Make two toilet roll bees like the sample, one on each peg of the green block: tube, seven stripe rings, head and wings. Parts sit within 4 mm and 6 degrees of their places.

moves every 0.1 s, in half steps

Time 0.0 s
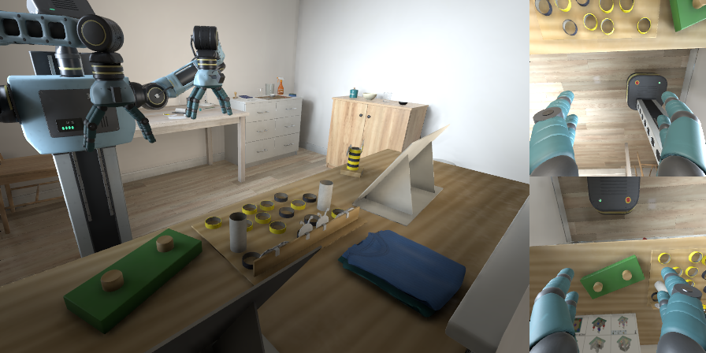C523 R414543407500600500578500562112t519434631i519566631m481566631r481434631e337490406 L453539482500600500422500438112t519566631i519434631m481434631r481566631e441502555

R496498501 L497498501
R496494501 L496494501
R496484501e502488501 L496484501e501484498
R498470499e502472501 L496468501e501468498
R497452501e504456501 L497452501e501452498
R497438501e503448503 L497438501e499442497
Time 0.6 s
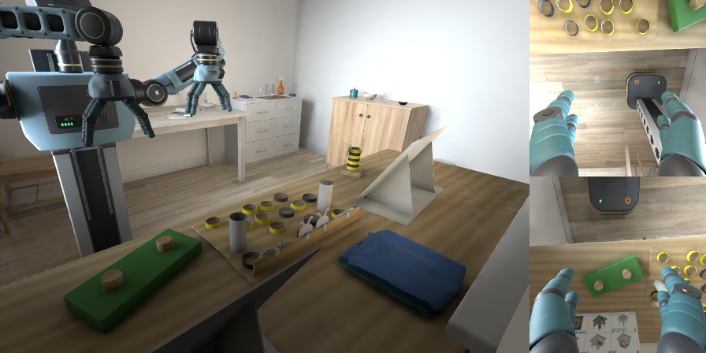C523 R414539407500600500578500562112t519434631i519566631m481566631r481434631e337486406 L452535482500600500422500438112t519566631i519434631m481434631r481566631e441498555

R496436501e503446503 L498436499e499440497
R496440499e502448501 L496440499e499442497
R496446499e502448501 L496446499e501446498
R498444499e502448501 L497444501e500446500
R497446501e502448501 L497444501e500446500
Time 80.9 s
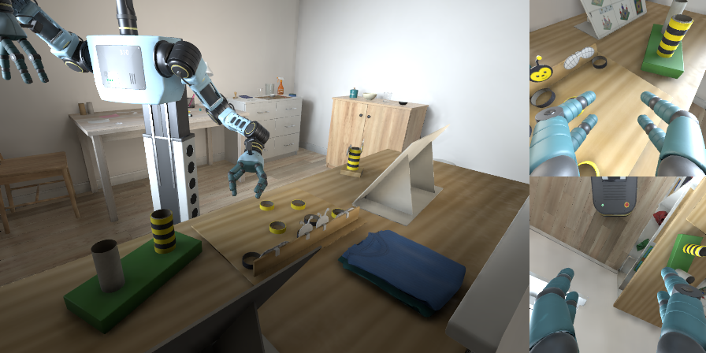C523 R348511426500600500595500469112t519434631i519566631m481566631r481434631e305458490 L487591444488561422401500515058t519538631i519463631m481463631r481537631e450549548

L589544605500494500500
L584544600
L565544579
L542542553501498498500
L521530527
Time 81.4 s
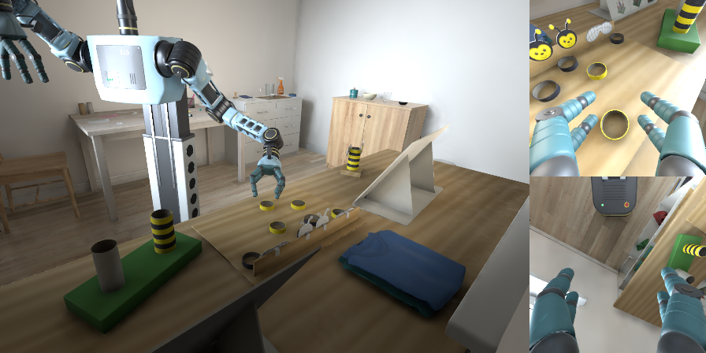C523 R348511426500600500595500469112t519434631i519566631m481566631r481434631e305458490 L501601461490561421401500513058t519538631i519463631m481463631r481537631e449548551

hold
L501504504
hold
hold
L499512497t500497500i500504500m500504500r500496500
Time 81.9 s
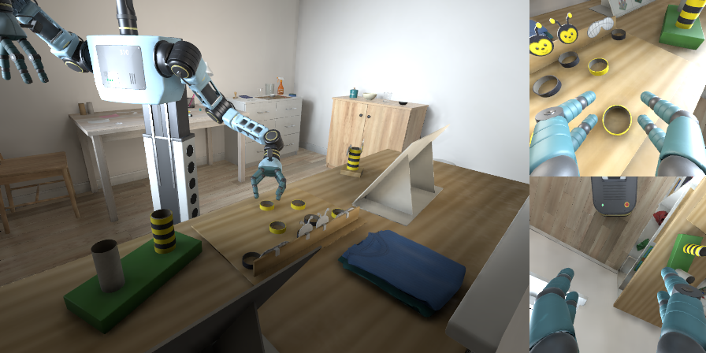C523 R348511426500600500595500469112t519434631i519566631m481566631r481434631e305458490 L502602462490562422401500512058t519538631i519463631m481463631r481537631e449548550

L500524494t500494500i500509500m500509499r500491499
L499534491t500498500i500503500m500503500r500497500
L498532493t500501500i500498500m500498500r500502500
L497522497
L496510499
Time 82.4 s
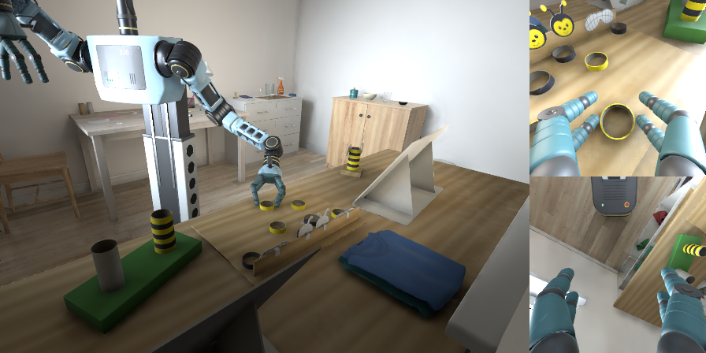C523 R348511426500600500595500469112t519434631i519566631m481566631r481434631e305458490 L502608460490561422401500512054t519536631i519465631m481465631r481535631e450550547

hold
L499500502t500496500i500503500m500503500r500497500
Li500506500m500506500r500494500
Li500503500m500503500r500497500
Lt500497500i500505500m500505500r500495500
L498494499t500499500i500500501m500501500r500499500
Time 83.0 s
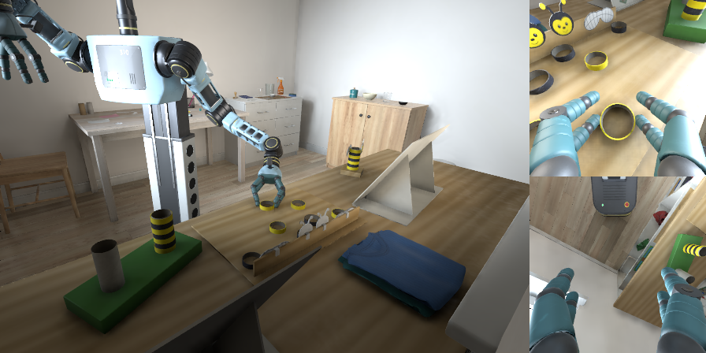C523 R348511426500600500595500469112t519434631i519566631m481566631r481434631e305458490 L502609460490562422401500512046t519532631i519469631m481468631r481532631e450550547

L488478490500498500500i500499500
L475458473500496500500t500501500
L452446445500494500500i500499500
L431444420499494502500
L418444401497492501500
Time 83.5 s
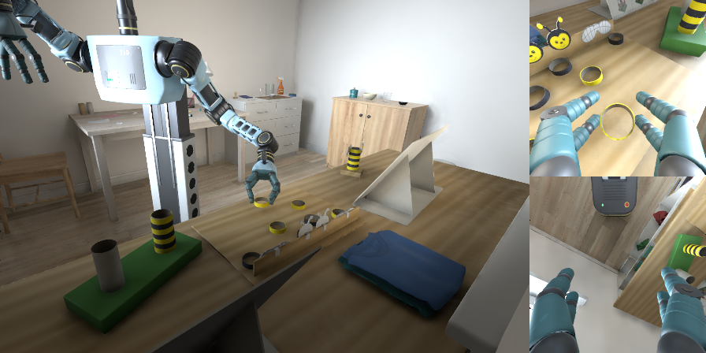C523 R348511426500600500595500469112t519434631i519566631m481566631r481434631e305458490 L496601452493562422400500509047t519532631i519468631m481468631r481532631e448550549

L413446395497492501500
L413444395498492499500
L411444395498494499500
L413444397500494500500
L413446397500492500500
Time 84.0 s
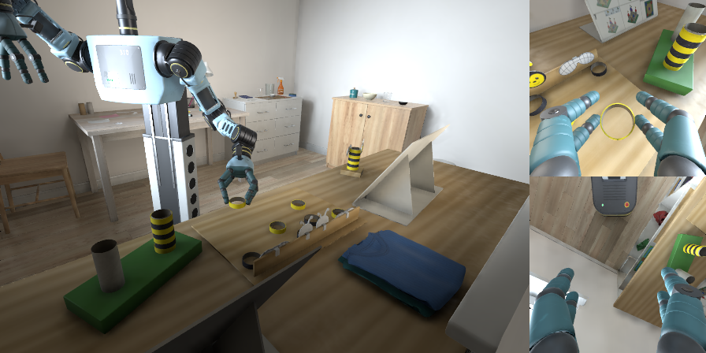C523 R348511426500600500595500469112t519434631i519566631m481566631r481434631e305458490 L479591431496562421400500505047t519532631i519468631m481468631r481532631e447555542

L415446398500492500500
L415444396498492499500
L415444396498492499500
L413444395498492499500
L413444397500492500500
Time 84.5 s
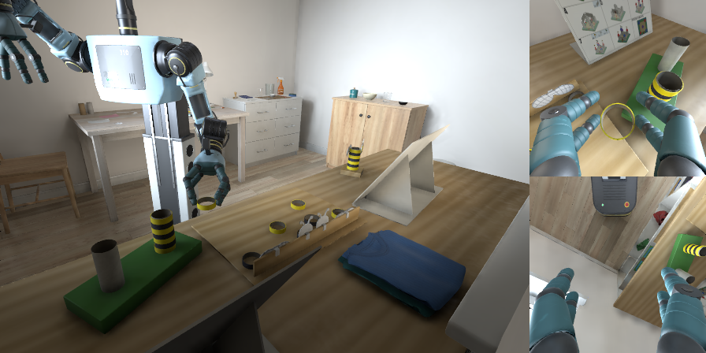C523 R348511426500600500595500469112t519434631i519566631m481566631r481434631e305458490 L460579407502562421400500498047t519532631i519468631m481468631r481532631e441565521

L413444397500492500500r500499499
L415444398500492500500
L413444397497492501500
L413444397497492501500
L413446397498492499500e455480383
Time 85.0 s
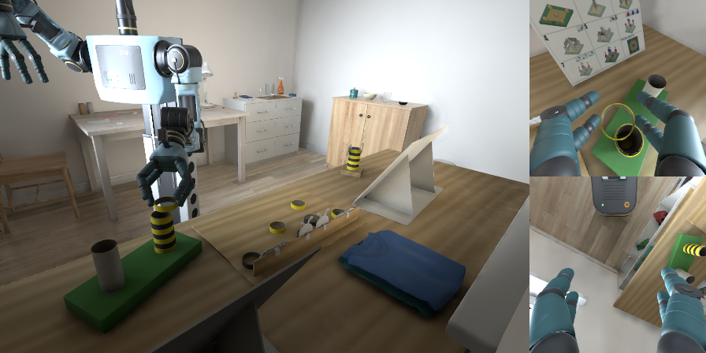C523 R348511426500600500595500469112t519434631i519566631m481566631r481434631e305458490 L442568384506562421400500492047t519532631i519468631m481468631r481532630e431568496

L413448397500492500500e454470385
L413460397500492500500e456462394
L420496408500492500500r500500501
L430538422498494499500
L451566449498496499500
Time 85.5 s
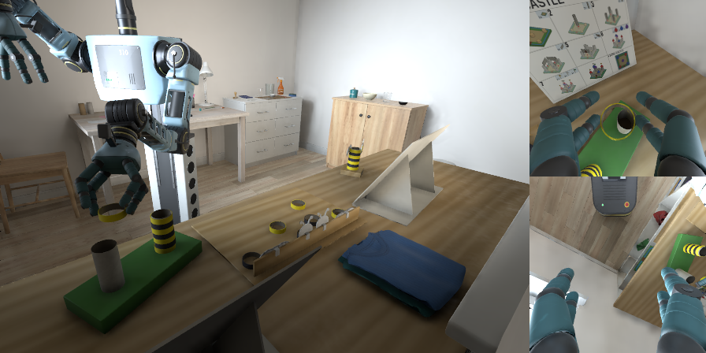C523 R348511426500600500595500469112t519434631i519566631m481566631r481434631e305458490 L425563362512562422401500485047t519532631i519468631m481468631r481532631e422561475

L474570475
L489552495499498502500
hold
hold
hold
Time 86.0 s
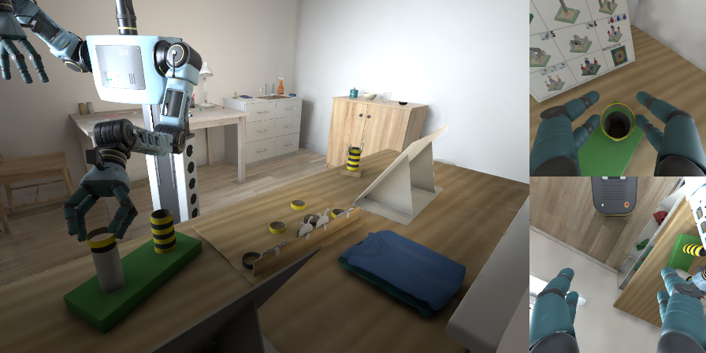C523 R348510426500600500595500469112t519434631i519566631m481566631r481434631e304458490 L422573359513562422401500484047t519532631i519468631m481468631r481533631e420560475

Lr500499499
hold
hold
Lr500499500
L501502504
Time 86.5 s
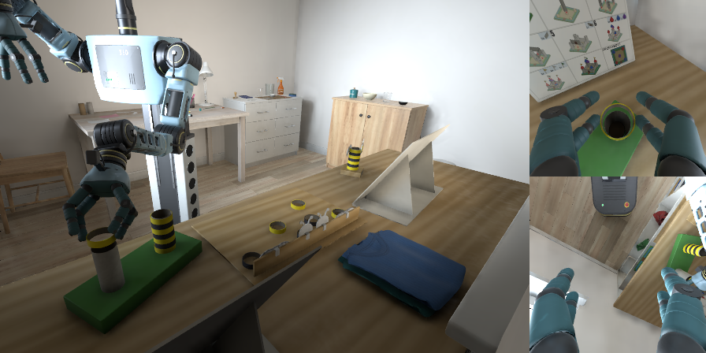C523 R348511426500600500595500469112t519434631i519566631m481566631r481434631e305458490 L422573359512562422401499484047t519532631i519468631m481468631r481532631e420561475

L501510504
L499520504r500498500
L499528504
L499536504
L499554502
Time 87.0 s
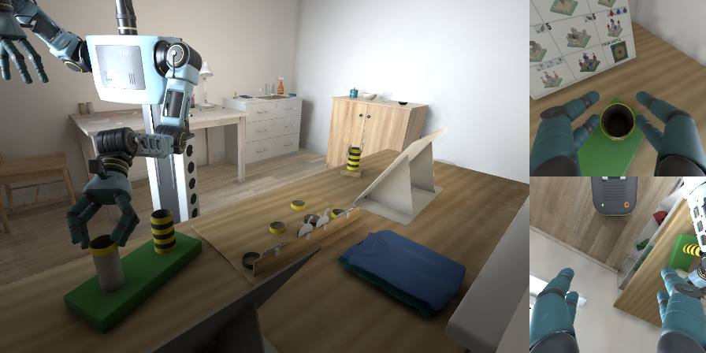C523 R348511426500600500595500469112t519434631i519566631m481566631r481434631e305458490 L422578359512562422401500484047t519532631i519468631m481468631r481532631e420561477

L499576502
L499594502
L499598504e508504507
L499586504
L499564504t500504500i500496500m500496500r500503500
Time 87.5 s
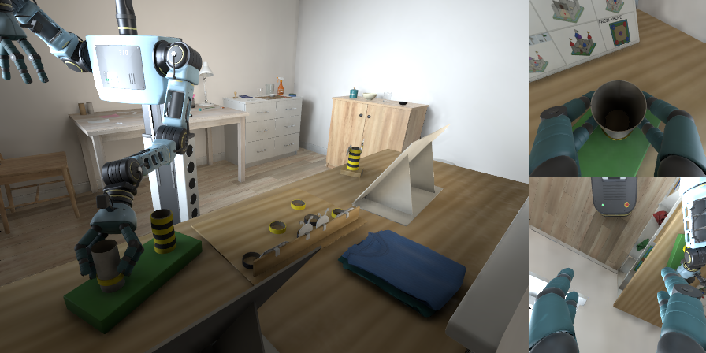C523 R348511426500600500595500469112t519434631i519566631m481566631r481434631e305458490 L422597359513562422401500484048t519532631i519468631m481468631r481532631e421562479

L499536504m500495500r500504500
Lr500504500
Lm500498500
hold
hold
L498474514t500502500i500498500m500499500r500502500
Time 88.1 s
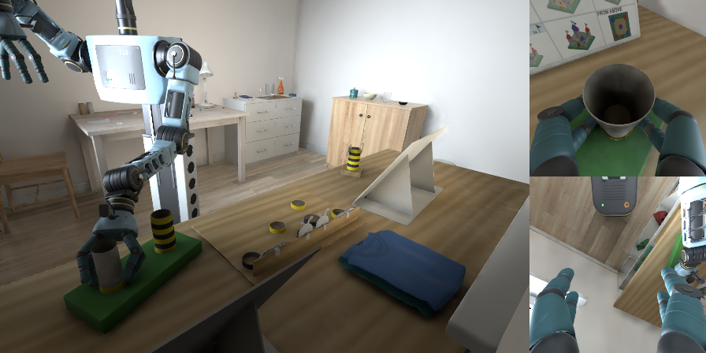C523 R348511426500600500595500469112t519434631i519566631m481566631r481434631e305458490 L422601359512562422401500484055t519536631i519464631m481464631r481536631e421562479

L496448526
L493416544
L493394555m500499500
L498382560e495512536
L512384562500496500500e499508529
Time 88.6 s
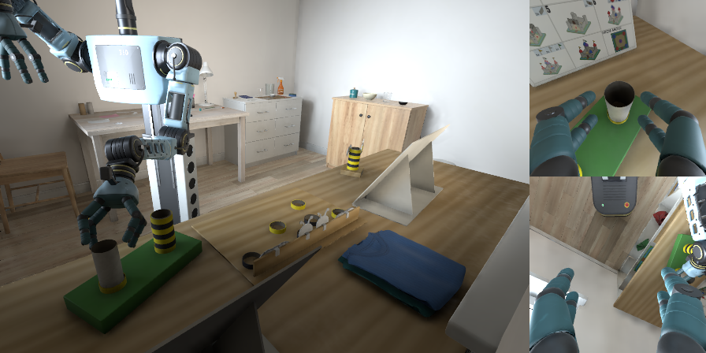C523 R348511426500600500595500469112t519434631i519566631m481566631r481434631e305458490 L421584367512562422401499484058t519537631i519463631m481463631r481537631e419565486

L546412554501488498500e508508521
L581448542500480500500e516506516
L612486529501476498500
L625512522500474500500
L629526524501472498500
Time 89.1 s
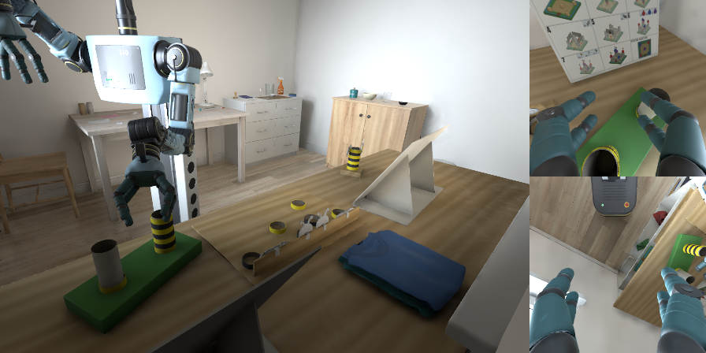C523 R348511426500600500595500469112t519434631i519566631m481566631r481434631e305458490 L440575376523562425405500470058t519537631i519463631m481463631r481537631e423566490

L629530530500470500500
L627530538500470500500e530504518
L625530541500470500500
L623530541501472498500
L624532539501472498500
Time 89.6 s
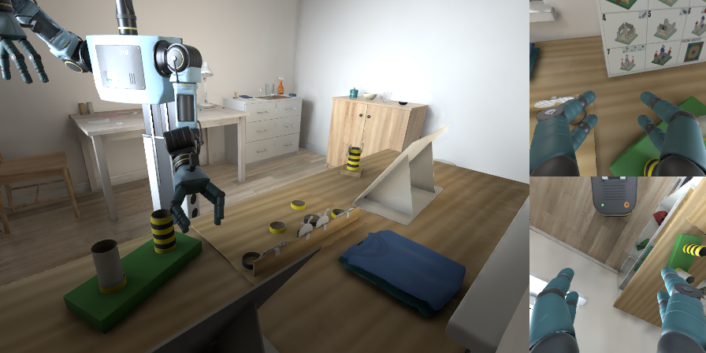C523 R348511426500600500595500469112t519434631i519566631m481566631r481434631e304458490 L467582384538562431413500451058t519537631i519463631m481463631r481537631e429567494

L626532533501472498500
L623540530501472498500e530498497
L605560525498476499500e526498496
L584580520498480499500e520498496
L552584514e509500497
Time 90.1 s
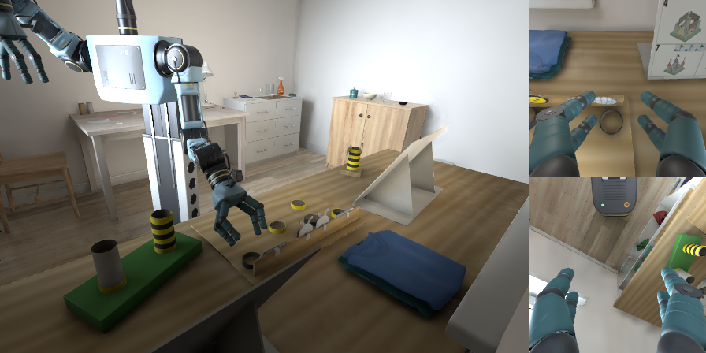C523 R348511426500600500595500469112t519434631i519566631m481566631r481434631e304458490 L491594389550562439423499437058t519537631i519463631m481463631r481537631e435567494

L525572508501492498500e502500494
L507544504
hold
L497504503500500500500
hold
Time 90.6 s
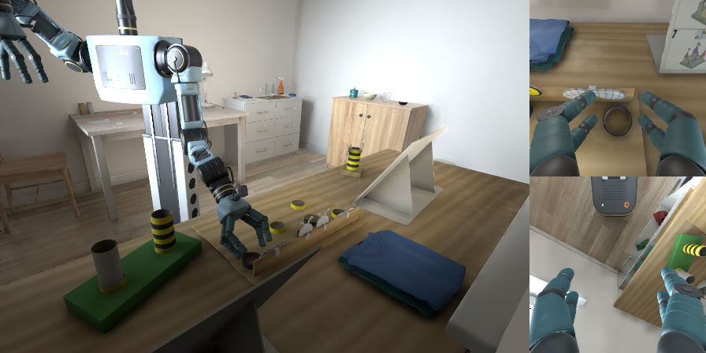C523 R348511426500600500595500469112t519434631i519566631m481566631r481434631e304458490 L493602390551561440424500435058t519537631i519463631m481463631r481537631e435567494

hold
hold
L501512498t500497500i500504500m500504500r500495500
L503524497t500493499i500510499m500510499r500490499
L506532495t500497500i500504500m500504500r500496500
L504532495t500502500i500498500m500498500r500503500
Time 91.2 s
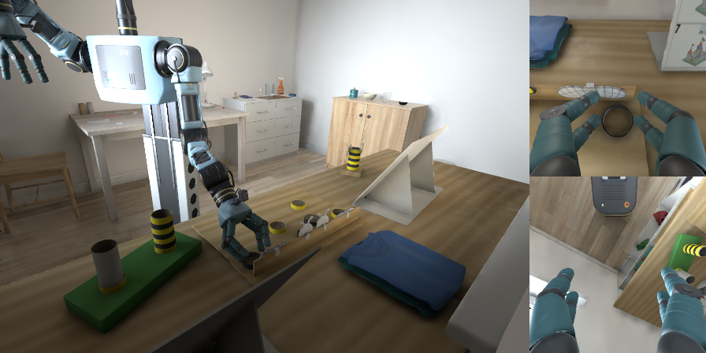C523 R348511426500600500595500469112t519434631i519566631m481566631r481434631e305458490 L493605389551562440424500435047t519533630i519469631m481469631r481531631e435567493

L501522498
L500510500
hold
Lt500496500i500503500m500503500r500496500
Lt500496500i500506500m500506500r500494500
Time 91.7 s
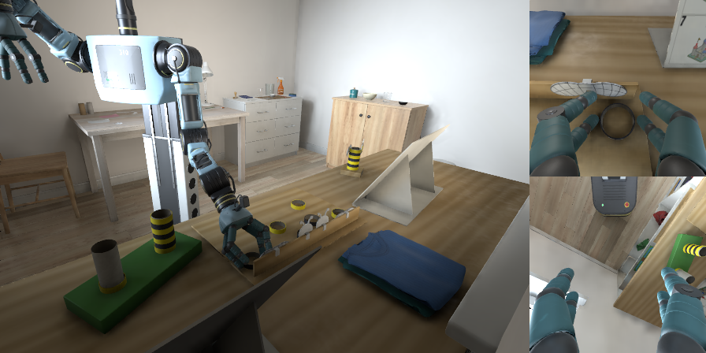C523 R348511426500600500595500469112t519434631i519566631m481566631r481434631e304458490 L494608388551561440424500435054t519535631i519465631m481465631r481535631e436567492

Li500503500m500503500r500497500
Lt500497500i500505500m500505500r500495500
L497494503t500499500i500499500m500501500r500499500
L490474505500502500500i500499500
L478450504
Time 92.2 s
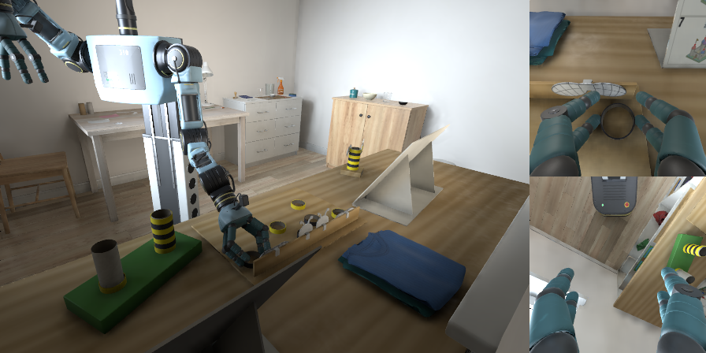C523 R348511426500600500595500469112t519434631i519566631m481566631r481434631e305458490 L493608388551562440424500435046t519531631i519469631m481468631r481532631e435567492

L450428493500508500500
L422422480500512500500
L401426467500516500500e471500491
L390434457500518500500e470496482
L385440453498518499500e469494478
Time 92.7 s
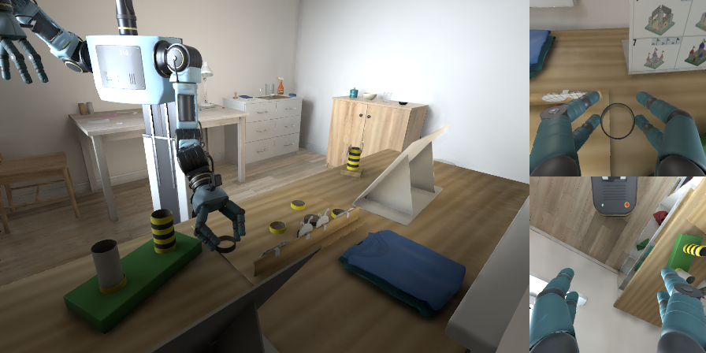C523 R348511426500600500595500469112t519434631i519566631m481566631r481434631e305458490 L475592382545562436418500443047t519532631i519468631m481468631r481532631e430567492

L383444453498520499500
L383444453498520499500
L383444453500520500500
L383442453499520502500
L383442451499520502500
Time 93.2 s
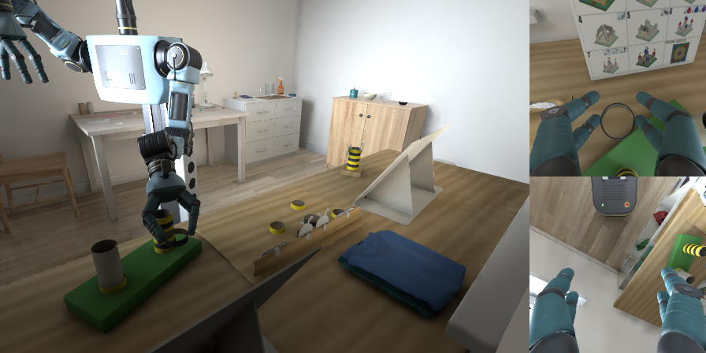C523 R348511426500600500595500469112t519434631i519566631m481566631r481434631e305458490 L453581373537562430411500454047t519532631i519468631m481468631r481532631e422565485

L383444451499520502500e470480455
L383444453500520500500
L383446453500520500500
L388454456500520500500
L416484467500516500500
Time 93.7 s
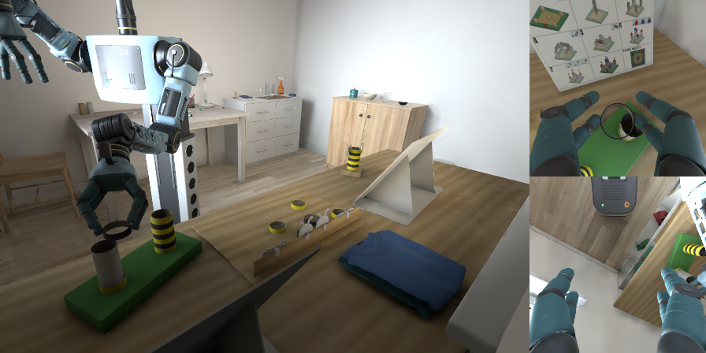C523 R348511426500600500595500469112t519434631i519566631m481566631r481434631e305458490 L426570361526562426405501468047t519532631i519468631m481468631r481532631e415560476

L449516482
L477526493
L494516500497502501500
hold
Lr500499501
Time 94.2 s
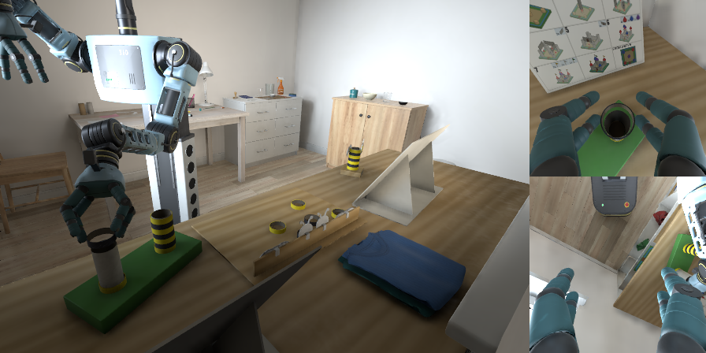C523 R348511426500600500595500469112t519434631i519566631m481566631r481434631e304457490 L422573359523561425404500471047t519532631i519468631m481468631r481532631e413559475

L499498502
hold
Lr500498500
Lm500501499
hold
L499508504
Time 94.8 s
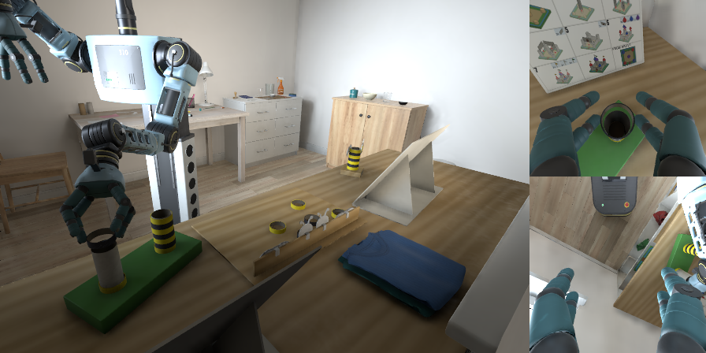C523 R348511426500600500595500469112t519434631i519566631m481566631r481434631e305458490 L422573359523561424404500471047t519532631i519468631m481468631r481532632e413559475

L499520504r500499499
L499536504
L501546504m500501500
L499570502
L499592502m500501501
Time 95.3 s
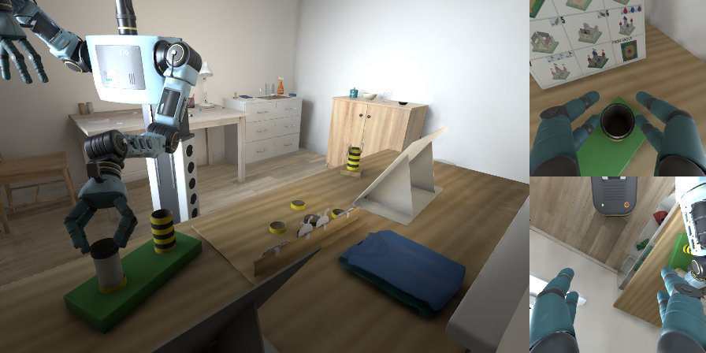C523 R348511426500600500595500469112t519434631i519566631m481566631r481434631e305458490 L422581359523561425404500471047t519532631i519468631m481468630r481532631e414560477

L499598504e513506504
L499586504t500504501i500496500m500497501r500503500
L501554504t500504500m500496500
L499526504r500504500
hold
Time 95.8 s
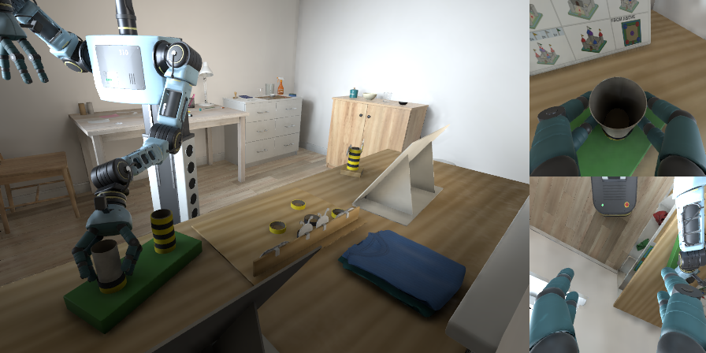C523 R348511426500600500595500469112t519434631i519566631m481566631r481434631e305458490 L422597359523561424404500471053t519535631i519465631m481465631r481534631e416561478

hold
hold
L496474511t500502500i500498500m500498500r500502500
L494448525
L489414543
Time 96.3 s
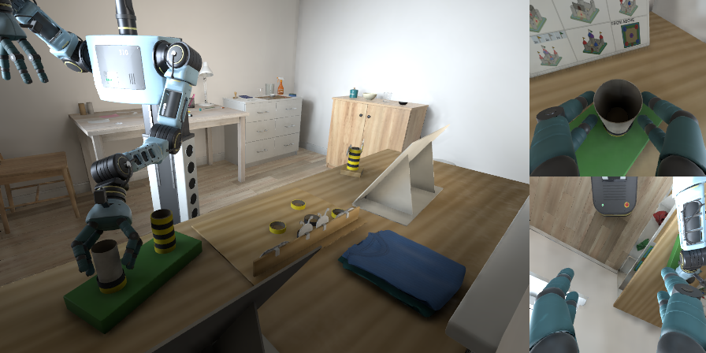C523 R348511426500600500595500469112t519434631i519566631m481566631r481434631e305458490 L421593362523561424404500471057t519537631i519463631m481463631r481537631e415561479

L490394553
L508386561e492510533
L533394563e506512529
L570428558e528514525
L601462546e545516523
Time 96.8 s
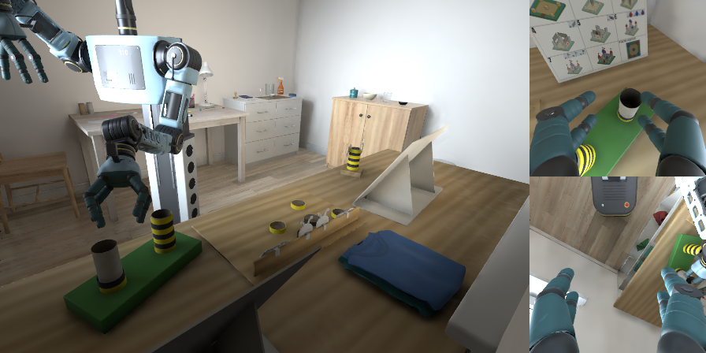C523 R347511426500600500595500469112t519434631i519566631m481566631r481434631e305458490 L425573372523561424404500471058t519537631i519463631m481463631r481537631e414564487

L624498533e560514521
L631520524e567512519
L630532526
L627534538
L621532555
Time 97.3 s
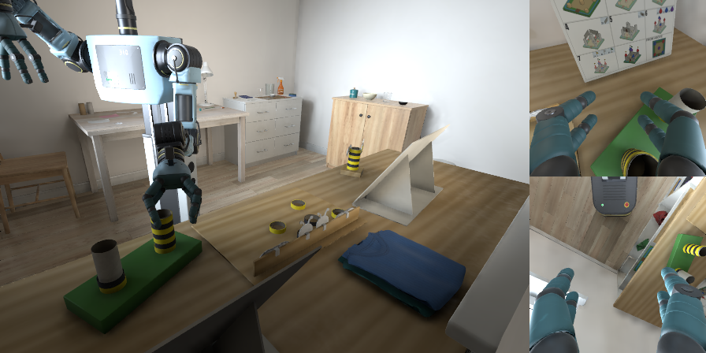C523 R348511426500600500595500469112t519434631i519566631m481566631r481434631e305458490 L451577379522562424404500471058t519537631i519463631m481462631r481537631e428567492

L614528569
L606524583
L598518594e552500581
L594512601e550494587
L594508603e550488587
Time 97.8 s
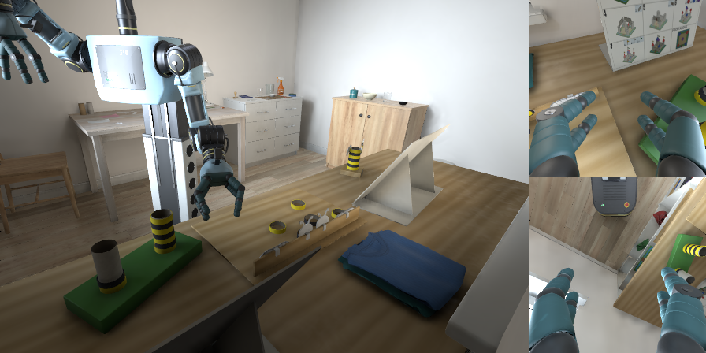C523 R348511426500600500595500469112t519434631i519566631m481566631r481434631e305458490 L476582398523561424404500471058t519537631i519463631m481462631r481537631e439568508

L595502599e548480582
L598498596
L602492591
L605494587
L603508585
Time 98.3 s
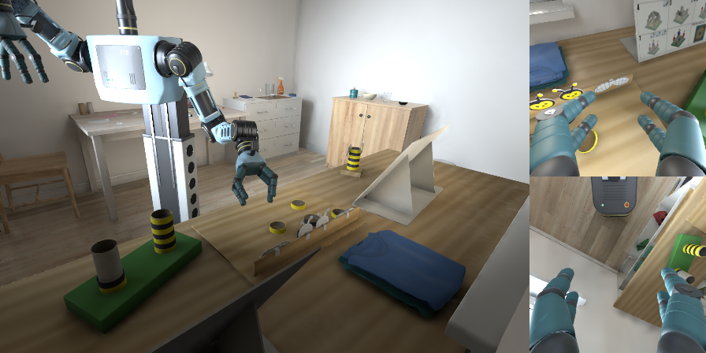C523 R348511426500600500595500469112t519434631i519566631m481566631r481434631e305458490 L497582417523561424404500471058t519537631i519463631m481462631r481537631e449562525

L598532577
L575568561
L552594541
L526596523
L509580511
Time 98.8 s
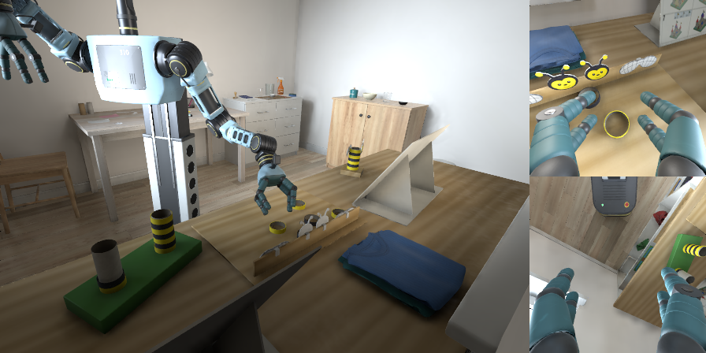C523 R348511426500600500595500469112t519434631i519566631m481566631r481434631e305458490 L510597427523561424404499471058t519537631i519463631m481462631r481537631e453559531

L500548506
hold
hold
hold
hold
L501512498t500499500i500501500m500501500r500499500
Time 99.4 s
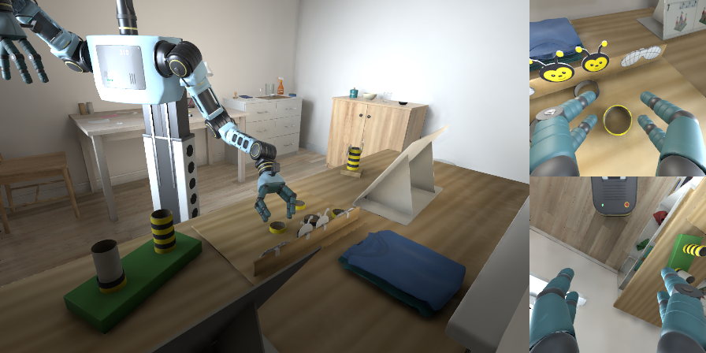C523 R348511426500600500595500469112t519434631i519566631m481566631r481434631e305458490 L510602428523561424404500471058t519537631i519463631m481462631r481537631e452559530

L502526494t500496500i500507500m500507500r500493500
L500534492t500499500i500501500m500501500r500499500
L500532492
L499522496m500498500
Lm500499500
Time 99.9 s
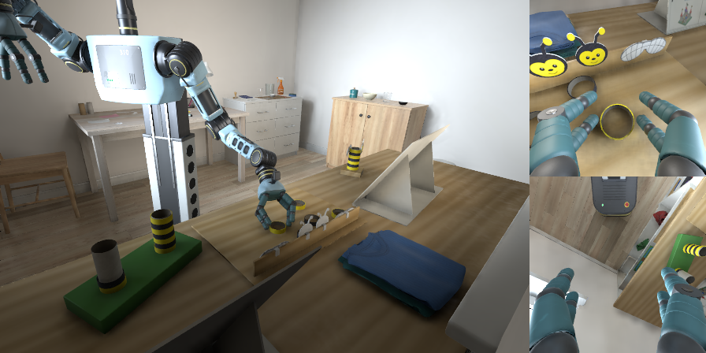C523 R348511426500600500595500469112t519434631i519566631m481566631r481434631e305458490 L511608426523561424404500471055t519536631i519465631m481464631r481535631e453560528

hold
Lt500496500i500504500m500504500r500496500
Li500506500m500506500r500494500
Li500503500m500504500r500497500
Lt500497500i500505499m500505499r500495499
L499494502t500499500i500499500m500501500r500499500
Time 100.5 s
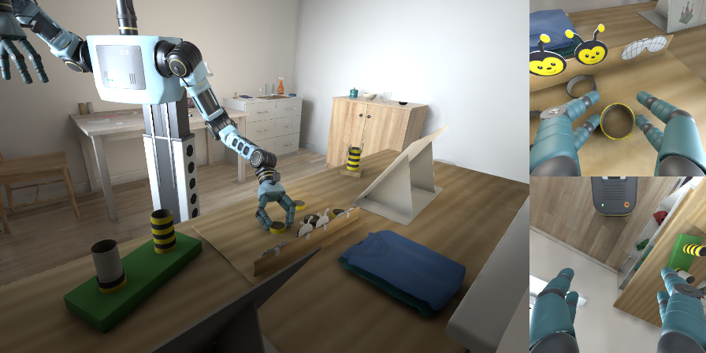C523 R348511426500600500595500469112t519434631i519566631m481566631r481434631e305458490 L511608426523561425404500471047t519532631i519469631m481468631r481532631e453560528

L494472498i500499500
L486448491
L460430473
L433428452
L409434436
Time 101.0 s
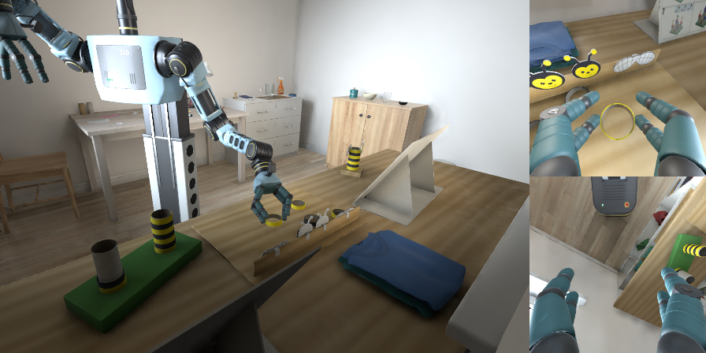C523 R348511426500600500595500469112t519434631i519566631m481566631r481434631e305458490 L506599422523562425404500471047t519531631i519468631m481468631r481532631e450561527

L397444426500500500500
L394450423e454526448
L394452423
L394452423m500501499
L394452425
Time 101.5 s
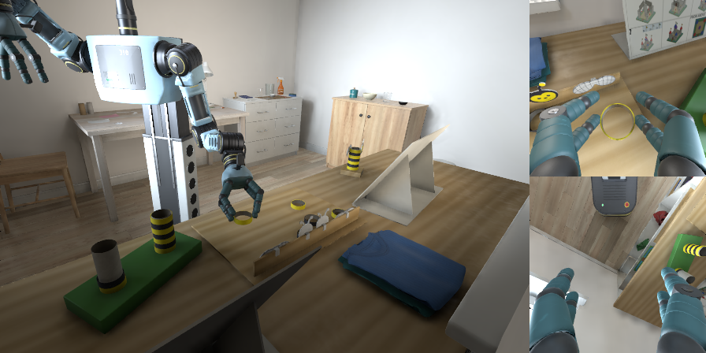C523 R348511426500600500595500469112t519434631i519566631m481566631r481434631e305458490 L484588406523562425404500470047t519531631i519468631m481468631r481532631e440567516

L392452424
L392452424
L392452422m500501500
L394454423e452496424
L394454423e452490424
